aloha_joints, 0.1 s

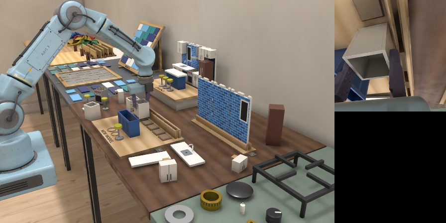R joints -19 41 -18 91 1 59 69, 613 74 87, 0 1 -100, 100 0 0, 49. Torso joints 527. Base. Camera 88 -1099 568, 44 82 -38, 88 -48 -2
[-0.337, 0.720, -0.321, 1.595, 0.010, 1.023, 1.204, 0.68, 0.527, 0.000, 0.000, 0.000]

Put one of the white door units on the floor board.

[-0.337, 0.721, -0.320, 1.596, 0.010, 1.021, 1.203, 0.60, 0.527, 0.000, 0.000, 0.000]
